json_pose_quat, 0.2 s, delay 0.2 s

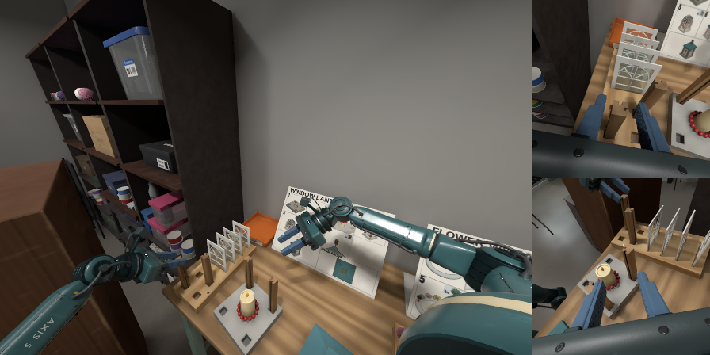R 472 -280 220, 28 77 -58, 94 -34 0, 42. L 623 27 165, 41 -72 -56, -87 -50 -1, 40. Base. Head -26 23. Camera 112 -41 630, 83 -41 -39, -44 -90 0
{"right": {"position": [0.472, -0.280, 0.220], "rotation": [0.263, -0.727, -0.510, -0.378], "gripper": 0.042}, "left": {"position": [0.623, 0.027, 0.165], "rotation": [0.233, 0.763, -0.445, 0.407], "gripper": 0.040}, "base": [0.000, 0.000, 0.000], "head": [-0.460, 0.399]}

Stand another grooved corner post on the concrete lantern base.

{"right": {"position": [0.471, -0.280, 0.220]}, "left": {"position": [0.628, 0.020, 0.144], "rotation": [0.232, 0.763, -0.445, 0.408]}}
